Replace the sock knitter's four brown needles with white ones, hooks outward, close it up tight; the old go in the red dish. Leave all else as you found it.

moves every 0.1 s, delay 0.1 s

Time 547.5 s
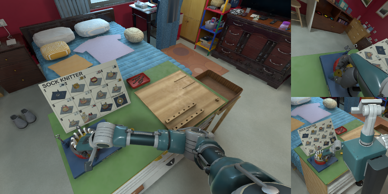C547 R439663312500600499403500524018t514530625i524561626m506564625r490542557l478541551e545618303 E480547

hold
hold
Rt501509497i499495498m500496498
R499499500500496499500t499500500i500500501m500501500
R499499499500478499500t500499500i500501500
R500499499500459499500t500499500i500502500m500502500
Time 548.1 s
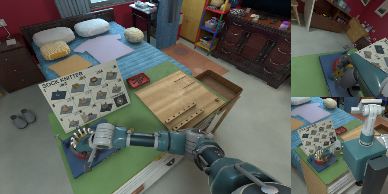C547 R439663312500600500403500524020t515528624i524562626m506564625r490543556l478542551e545619303 E480547

R500500500500449500500t500499500i500502499m500503500e489472527
R500500500500448500500t499498500i500503500m500503500
R500500498500447500500t500496500i499507499m500505500r500499504l500499503
R500499499500445500500t500497500i499507499m500502500
R500500498499443500500i500504499r500498507l501498506
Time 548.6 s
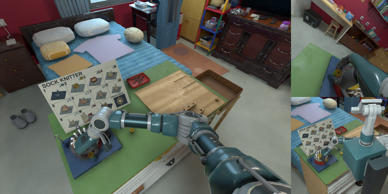C548 R439663312500600501415501448027t515525625i524567626m506568625r490543557l478542551e537607314 E480547

R500499498499442499500i501500500l501499503
R500499498500442499500i500498500r500501503
R500499498500443499500t500501500r500500502l500500502
R500499498500459499500r500500502
R500499498500480499500r500499503
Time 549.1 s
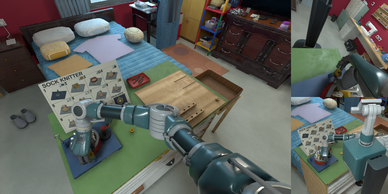C548 R439663312500600500504500400030t515524625i523570625m506569625r490541564l478540557e509598314 E480547

Rl500500502
R501500499500499500500
hold
hold
Rt500505500i500496500m500496500
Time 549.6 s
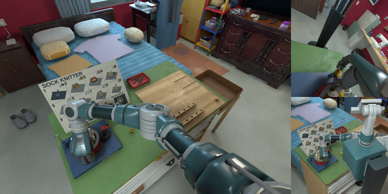C548 R439663312500600500513500401030t515525625i523570625m506569625r490541566l478540559e507598313 E480547

Rt500506500i500495500m500495500l501499500
Rt500506500i500495500m500495500
Rt500501500i500495500m500495500
Ri500494500m500499500
Rt501507498i500497499m500498499r500500499
Rt501515496i499496498m500495498r500500497l500501498
Rt502518495i499495497m500494497l501500497
